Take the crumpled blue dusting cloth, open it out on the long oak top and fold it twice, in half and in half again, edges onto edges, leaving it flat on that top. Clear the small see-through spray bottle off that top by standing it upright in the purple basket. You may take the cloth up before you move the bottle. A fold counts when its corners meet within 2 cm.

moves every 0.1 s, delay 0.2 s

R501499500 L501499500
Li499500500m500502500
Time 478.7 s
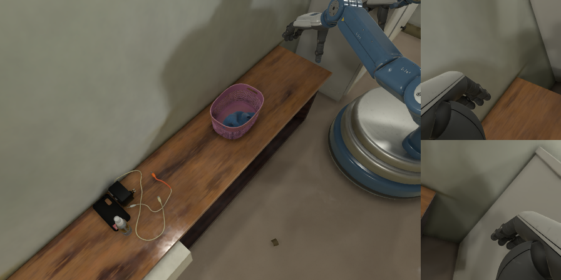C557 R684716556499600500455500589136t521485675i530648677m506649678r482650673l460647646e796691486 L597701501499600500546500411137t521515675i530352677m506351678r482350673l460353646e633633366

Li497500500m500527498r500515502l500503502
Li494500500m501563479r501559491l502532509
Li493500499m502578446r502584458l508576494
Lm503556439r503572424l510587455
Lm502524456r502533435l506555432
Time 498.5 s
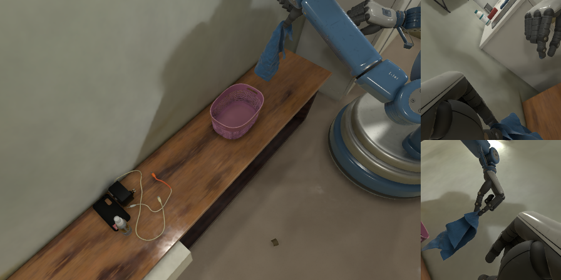C557 R635692514425562523434427484012t521543677i524590678m507562606r486558594l470556585e807693529 L571667497482595526462517409000t521447677i524427678m509436589r486439579l469441572e632646376

R492499499518498499500 L516504517501495499500
R492500498519498498500i500501500m499499500 L517504518501495499500
R492500499519499498500i501501500m498499500 L517504517501496499500
R493501499519499498500e484498517 L517504517501496500500
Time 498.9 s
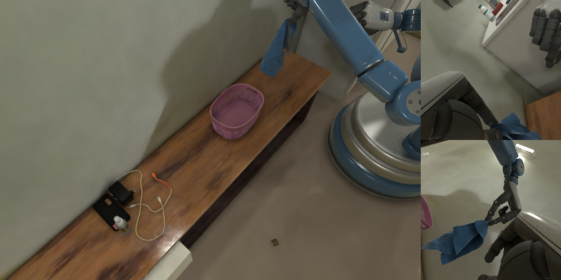C557 R631691514426556537433435464011t521543677i525589678m506562606r486558594l470556585e801693535 L577670504482595525468519407000t521447677i524427678m509436589r486439579l469441572e634649378

R493500500519498499500 L516504517501496500500
R493500500519498499500i500502500m498500499 L516504518501495499500
R492501499519498498500i501502500 L516505518501495499500
R492500499519498498500 L517505517501496499500
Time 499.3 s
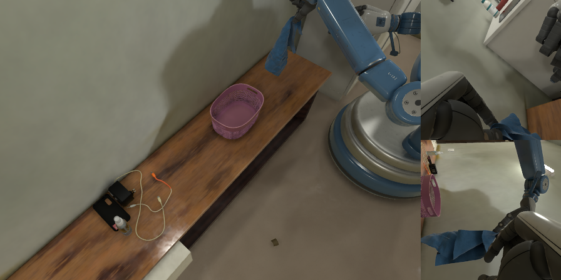C557 R628692515426545550433448447011t521543677i527588678m504562606r486558594l470556585e795692541 L583672512482595524474519405000t521447677i524427678m509436589r486439579l469441572e634651380

R493501500519498498500i501502500m498500500 L517505517501496499500
R493501501519498498500 L516504518501496499500
R493501500518499498500i501501500m498499500 L516504517501495500500
R492500500518499499500m498499500 L516504517501496500500
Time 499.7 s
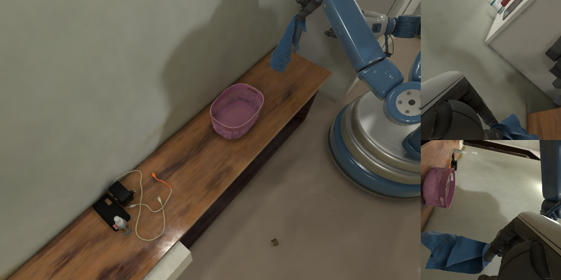C557 R624692515426532559433466434011t521543677i529589678m503562606r486558594l470556585e789691546 L589675519482596523481520404000t521447677i524427678m509436589r486439579l469441572e634655383

R493501500519498498500e482494516 L517504517501496499500
R493501501519498498500m498500500e482493518 L516504517501496499500
R493501501517498498500e483493515 L515504516501496499500
R494501500514499499500e487495510 L513503513501496500500
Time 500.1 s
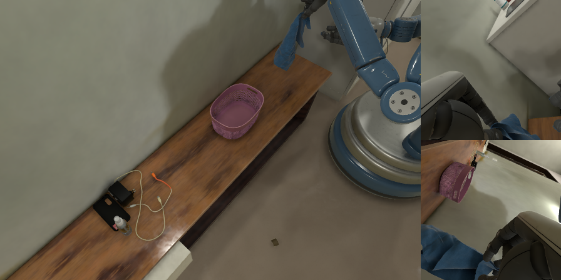C557 R621692516425516565433487427011t521543677i530589678m501562606r486558594l470556585e783689551 L595677526481596522487520403000t521447677i524427678m509436589r486439579l469441572e635660388

R496499500510499499500 L510502509
R498500500506499499500r499499500 L507500506500499500500
R500499500
R501499500501500500500 L502499501
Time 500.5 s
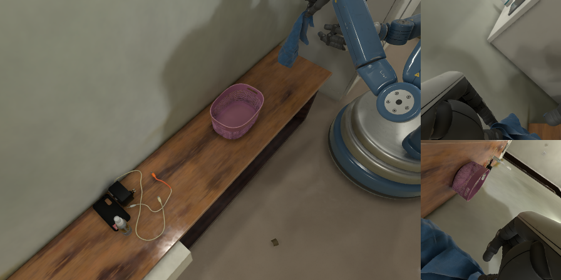C557 R619692516425507566434499425011t521543677i530589678m501562606r486558594l470556585e779687554 L599678530481596522491520403000t521447677i524427678m509436589r486439579l469441572e636663391

hold
hold
hold
hold
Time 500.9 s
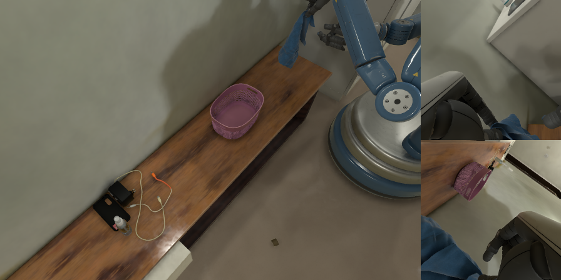C557 R619692516425507566434500425011t521543677i530589678m501561606r485557594l470556585e779687554 L599679531481596522491520403000t521447677i524427678m509436589r486439579l469441572e636663391

hold
hold
hold
hold
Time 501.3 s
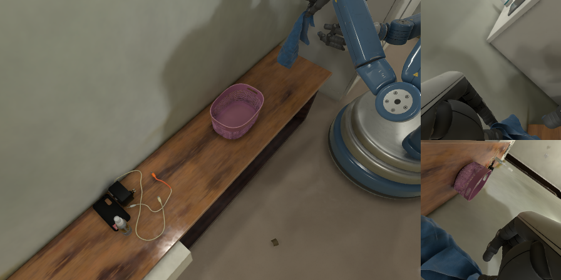C557 R619692516425507566434500425011t521543677i530589678m501561606r485557594l470556585e779687554 L599679531481596522491521403000t521447677i524427678m509436589r486439579l469441572e636663391

hold
hold
hold
hold
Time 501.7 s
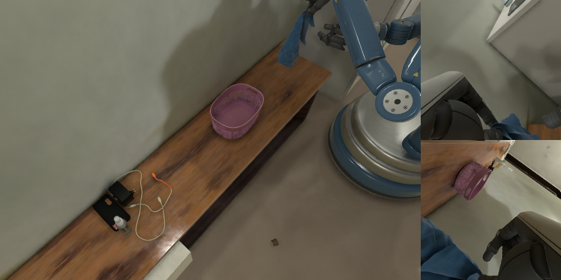C557 R619692516425507566434500425011t521543677i530589678m501561606r485557594l470556585e779687555 L599679531481596522491521403000t521447677i524427678m509436589r486439579l469441572e636663391

Rr499500500
hold
hold
hold
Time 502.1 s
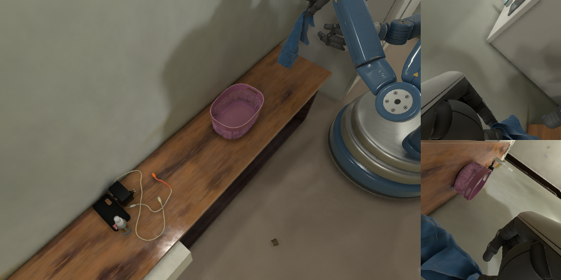C557 R619692516425507566434500425011t521543677i530589678m501561606r484557594l469556585e779687555 L599679531481596522491521403000t521447677i524427678m509436589r486439579l469441572e636663391

hold
hold
hold
hold
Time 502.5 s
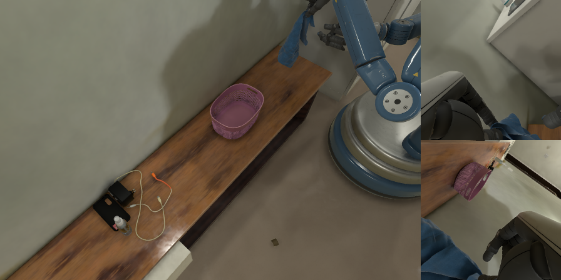C557 R619692516425507566434500425011t521543677i530589678m501561606r484557594l469556585e779687555 L599679531481596522491521403000t521447677i524427678m509436589r486439579l469441572e636663391

hold
hold
hold
hold
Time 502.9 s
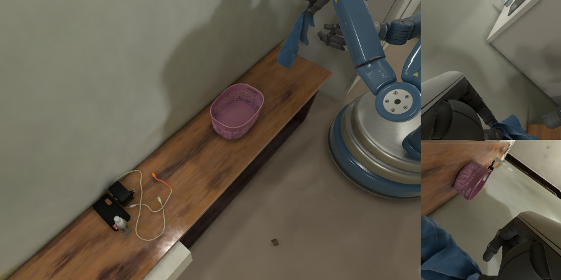C557 R619692516425507566434500425011t521543677i530589678m501561606r484557594l469556585e779687555 L599679531481596522491521403000t521447677i524427678m509436589r486439579l469441572e636663391

hold
hold
hold
hold
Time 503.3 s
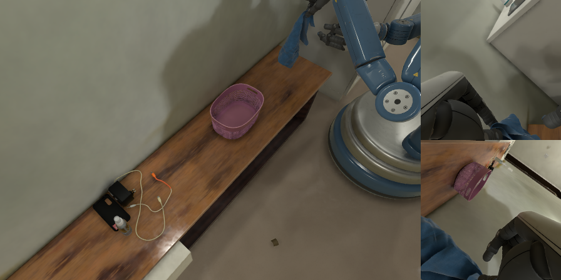C557 R619692516425507566434500425011t521543677i530589678m501561606r484557594l469556585e779687555 L599679531481596522491521403000t521447677i524427678m509436589r486439579l469441572e636663391

hold
hold
hold
hold
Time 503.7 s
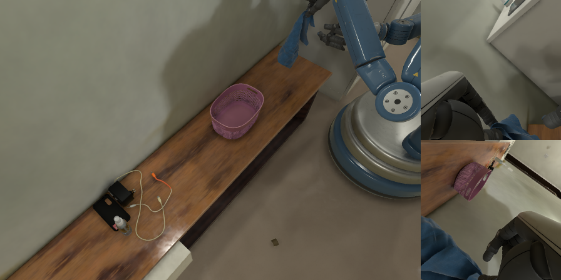C557 R619692516425507566434500425011t521543677i530589678m501561606r484557594l469556585e779687555 L599679531481596522491521403000t521447677i524427678m509436589r486439579l469441572e636663391

hold
hold
hold
hold
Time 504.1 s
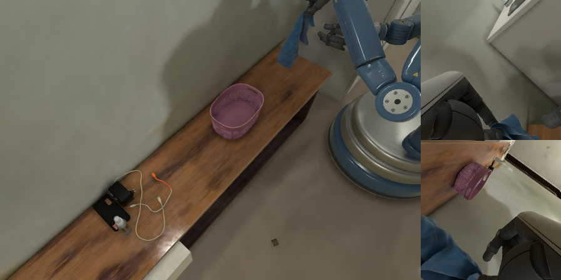C557 R619692516425507566434500425011t521543677i530589678m501561606r484557594l469556585e779687555 L599679531481596522491521403000t521447677i524427678m509436589r486439579l469441572e636663391

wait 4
R499499502
R497499505
R493498510
R490498514
R487498517
R486498518r501500500
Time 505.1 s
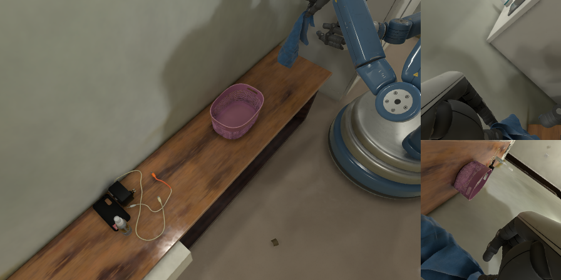C557 R617691519425506566434500425011t521543677i530589678m501561606r484557594l469556585e777686556 L599679531481596522491521403000t521447677i524427678m509436589r486439579l469441572e636663391

R486497516
R488498513
R492499508i498501501m501500500
R495499505i496501501m502500500
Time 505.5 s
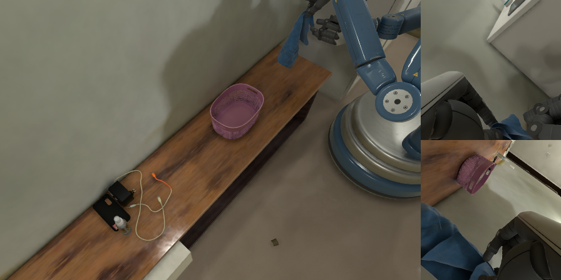C557 R611691526425507566434500425011t521543677i530589678m501562606r485557594l469556585e773685559 L599679531481596522491520403000t521447677i524427678m509436589r486439579l469441572e636663391

R498499503i495501500m503500500r501500500
Rm503501500
Ri497499499
Ri497499500m502501501
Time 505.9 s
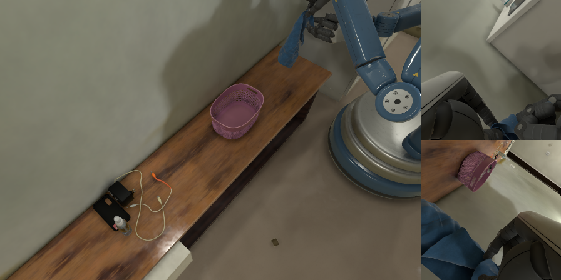C557 R608691528425507566434500425012t521543677i527591679m504561605r486557594l470556585e772684559 L599679531481596522491521403000t521447677i524427678m509436589r486439579l469441572e636663391

hold
Ri498499500
Rm501500500
hold
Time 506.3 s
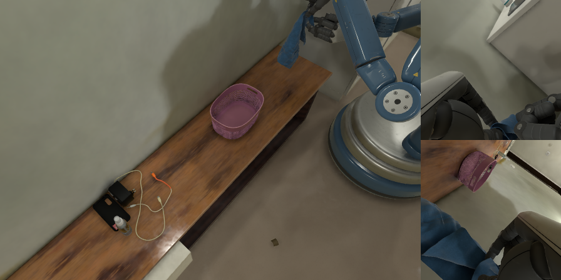C557 R608691528425507566434500425012t521543677i524591679m506561605r486557594l470556585e772684560 L599679531481596522491521403000t521447677i524427678m509436589r486439579l469441572e636663391

Rt500503500i499497500m501500500
Rt500506500i499495500
Ri499494500m501501500
Rt500506500i500494500
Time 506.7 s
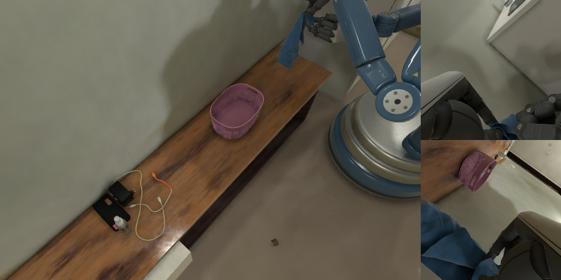C557 R608691528425507566434500425010t521544677i523590679m508561605r486557594l470556585e772684560 L599679531481596522491521403000t521447677i524427678m509436589r486439579l469441572e636663391

Rt500505500i500494500
Rt500505500i500494500
Rt500505500i500494500
Rt500505500i501493500
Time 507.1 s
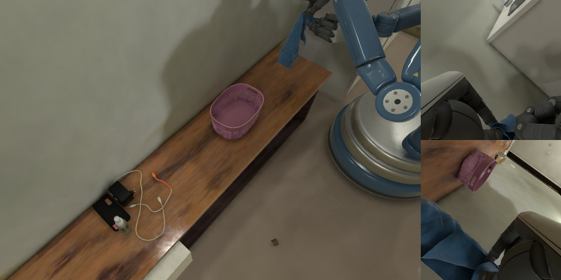C557 R608691528425507566434500425000t522552677i523581679m509562605r486557594l470556585e772684560 L599679531481596522491521403000t521447677i524427678m509436589r486439579l469441572e636663391

Rt500505500i501493500
Rt500505500i501493499
Rt500507499i501493498
Rt500505498
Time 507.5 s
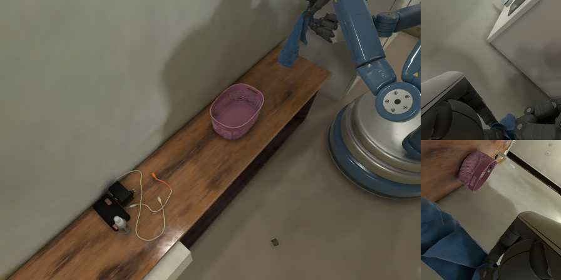C557 R608691528425507566434500425000t522555678i523577679m509562605r486557594l470556585e772684560 L599679531481596522491521403000t521447677i524427678m509436589r486439579l469441572e636663391

Rt501514495i503484495m500500498r500500497l500500497
Rt502522492i504476491m500500495r500500496l501500496
Rt502527490i505472489r500500496
Rm500500495r500500496l501501496
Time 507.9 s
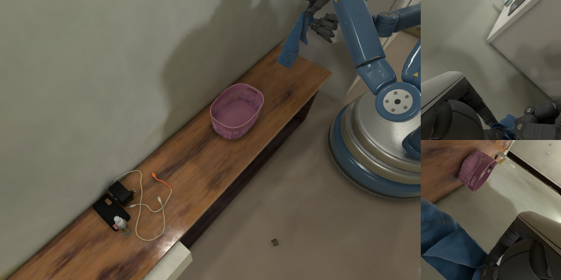C557 R608691528425507566434500425000t522555678i524575679m509562603r486557592l470556583e772684560 L599679531481596522491521403000t521447677i524427678m509436589r486439579l469441572e636663391

Rm500500496r500500496
Rm500500496r500500496l501501496
Rm501500496r500501496l500501497
Rm501500496r500501496l500501497
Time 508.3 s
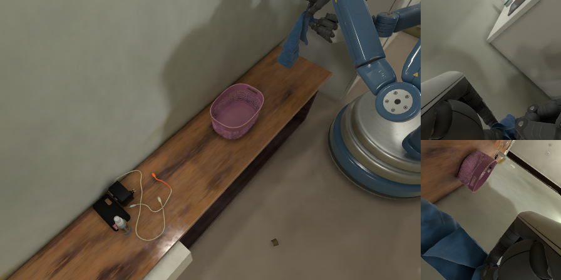C557 R608691528425507566434500425000t522555678i523575679m509562597r486557587l470557578e772684560 L599679531481596522491521403000t521447677i524427678m509436589r486439579l469441572e636663391

Rm500500496r499501496l500501497
Rm500500496r499501496l500501497 Lt502483494i503516494m500501502r500500501l501501502
Rm500501496l500501497 Lt500496497i500501498m500503506r500501505
Rr500502498l500501498 Lt500507499i498486500m500500511r500503512l501502506
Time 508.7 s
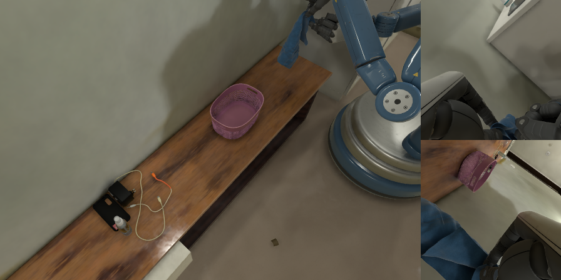C557 R608691528425507566434500425000t522555678i523575679m509562593r486558583l470558575e772684560 L599679531481596522491521403000t521447677i524427678m509436589r486439579l469441572e636663391

Rm500501498 Lt500510500i497479501m500501514r500502508l501503510
Rr500502499 Lt500512501i498483500
Rr499502499 Lt500506501i499493500r500500503
Lt500501500i500500499l500500503
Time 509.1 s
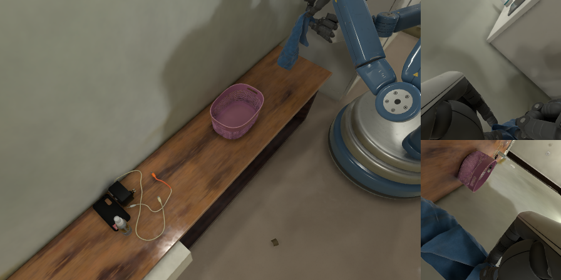C557 R608691528425507566434500425000t522555678i523575679m509564589r486560580l469559573e772684560 L599679531481596522491521403009t522454676i522412679m509437603r486442590l470444581e636663391

Li500501500r500500503
Lr500501502l500500501
hold
hold
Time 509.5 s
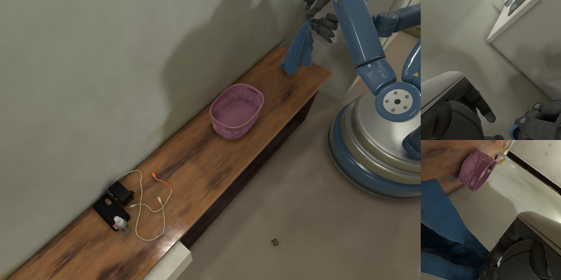C557 R608691528425507566434500425000t522555678i523575679m509564589r485561580l469559572e772684560 L599679531481596522491521403013t522457676i522409678m509438605r486442593l470445585e636663391

hold
R502498499e497498504 L499498499500499499500
R503497498499500499500e497497505 L496497498500500497500t500502500i500499500
R504495497e497497506 L491497497499500493500
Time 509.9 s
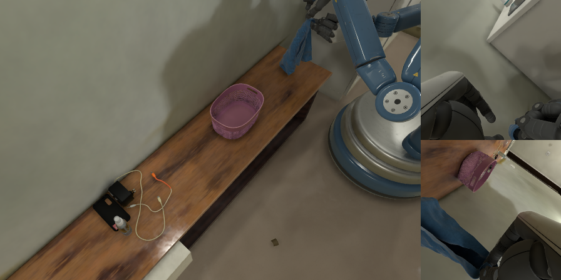C557 R608691528425507566434500425000t522555678i523575679m509564589r485561580l469559572e772684560 L599679531481596522491521403013t522457676i522409678m509438605r486443593l470445585e636663391

R505493496498500498500e497497505 L486496495499500489500
R506491495497500497500 L481496494498500485500i499499500
R508489493497500496500 L478496492498501483500
R510488491497500496500 L480501490499500481500
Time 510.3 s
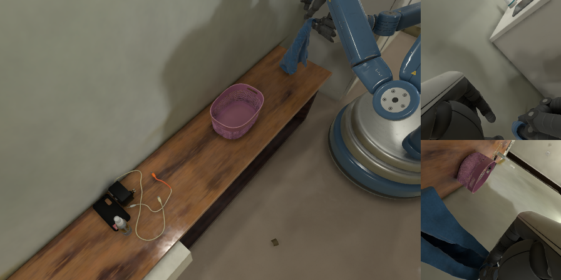C557 R610690527425510565434500425000t522555678i523575679m509564589r485561580l469559572e771683563 L595678529492597521493521402015t521459676i522409678m509438605r486443593l470445585e630661392

R511488490496500496500 L484506488500499481500
R513486489495500495500 L492514486501499481500
R514485488495501494500 L498521485502499481500
R515485487495501494500 L502528483503498481500
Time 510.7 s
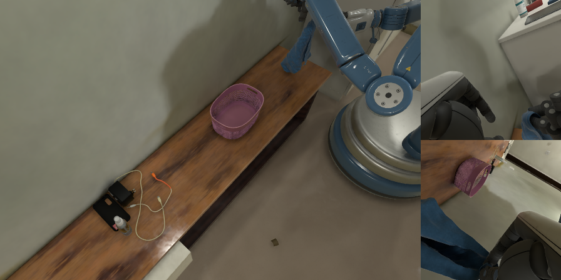C557 R614686523426517564435500424000t522555678i523575679m509564589r485561580l469559572e771681566 L589679525518596521499521402015t521459676i521409678m509438605r486443593l470445585e627659393

R515485486495500494500 L504531482503497481500i501499500m499500500
R516485487495500494500 L506532482503497481500
R516485487495500494500 L506533482503497481500
R516485487494501494500e491497501 L506533482503498481500
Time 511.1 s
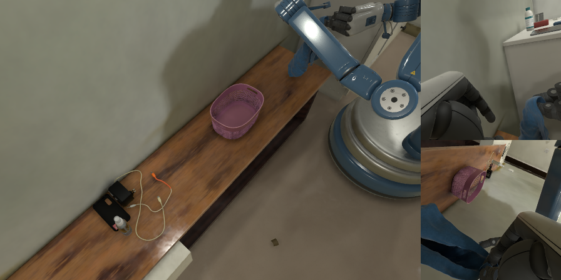C557 R620681518427528563435500424000t522555678i523575679m509564589r485561580l469559572e769680568 L591690519542587526508525403015t521459676i522409678m509438605r486443593l470445585e636664393

R515485487494501494500 L506533482503498481500
R515485487494501494500 L506533483503498481500
R515485487495501494500 L506533483502498481500
R514486488495501494500 L506530484502498483500
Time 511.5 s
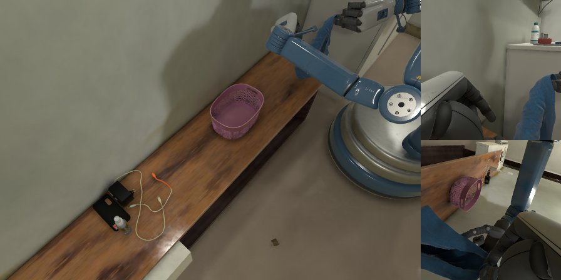C557 R626676513430539560435500424000t522555678i523575679m509564589r485561580l469559572e767679568 L594703512563571532518527405015t521459676i523408678m508438605r486443593l470445585e643669395

R512487490496500495500 L505526485502498485500
R510490492497500496500 L505520489502499489500
R507493495498501497500 L504514492501499493500
R504496497 L503507496500500496500m499500500
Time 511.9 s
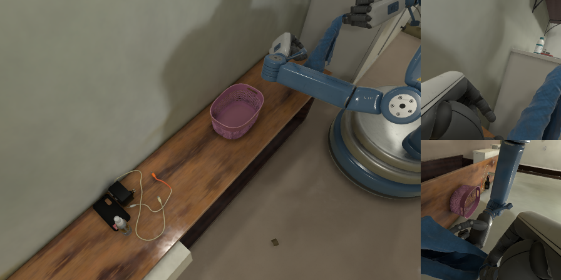C557 R632671508434548557435500424000t522555678i523575679m509564589r485561580l469559572e764679567 L597715505578551537528525407015t521459676i523408678m508438605r486443593l470445585e647673399

L501502498
hold
hold
R501499499 Li501500500m499501500
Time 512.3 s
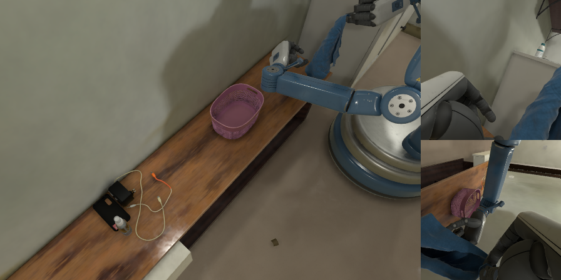C557 R633671507435550557434501425000t522555678i523575679m509564589r485561580l469559572e763679566 L598717504580548537529525407015t521459676i523408678m508438605r486443593l470445585e647673400

hold
Lm498501500
Li501499500
hold
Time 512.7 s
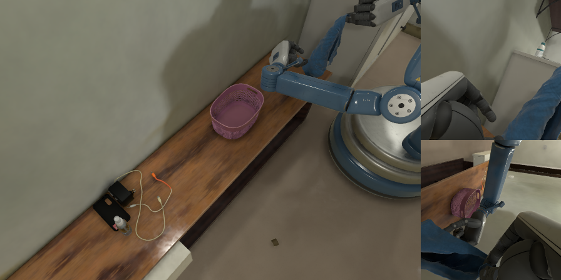C557 R633671507435550557434501425000t522555678i523575679m509564589r485561580l469559572e763679566 L598717504579548537529524407015t521459676i524409678m507438606r486443593l470445585e647673400

Li501499500
Lm499500500
hold
Li501499500m499500500
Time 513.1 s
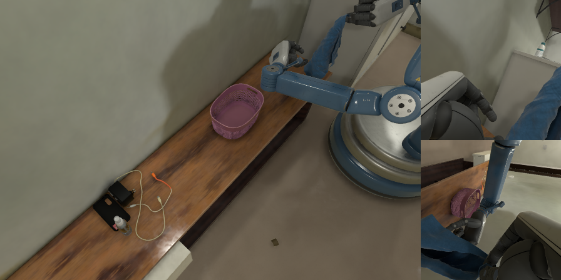C557 R633671507435550557434501425000t522555678i523575679m509564589r485561580l469559572e763679566 L598717504579548537529524407015t521459676i526408678m506438606r486443593l470445585e647673400

Lm499500500
hold
Lm499500500
hold
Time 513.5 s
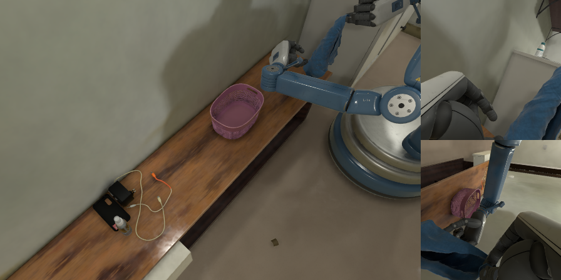C557 R633671507435550557434501425000t522555678i523575679m509564589r485561580l469559572e763679566 L598717504579548537529524407015t521459676i527408678m505438606r486443593l470445585e647673400

Lm499500500
Li501500500m499500500
Lm498500500
hold
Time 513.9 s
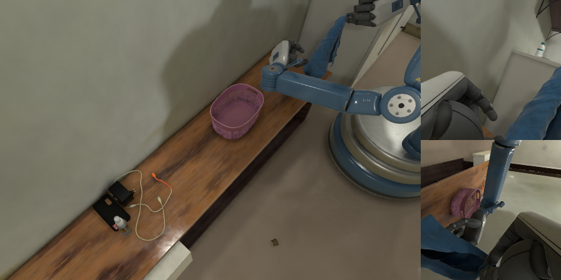C557 R633671507435550557434501425000t522555678i523575679m509564589r485561580l469559572e763679566 L598717504579548537529524407015t521459676i528408678m504438606r486443593l470445585e647673400

hold
hold
Li500499500m499500500
Lm498500500
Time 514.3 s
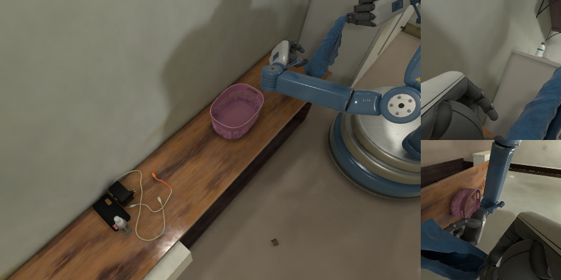C557 R633671507435550557434501425000t522555678i523575679m509564589r485561580l469559572e763679566 L598717504579548537529524407015t521459676i529408678m503438606r486443593l470445585e647673400

Li501500500
hold
Lm498500500
hold
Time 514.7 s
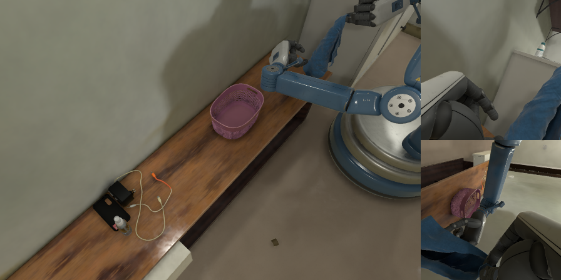C557 R633671507435550557434501425000t522555678i523575679m509564589r485561580l469559572e763679566 L598717504579548537529524407015t521459676i530408678m502438606r486443594l470445585e647673400

hold
Lr499500500
hold
hold
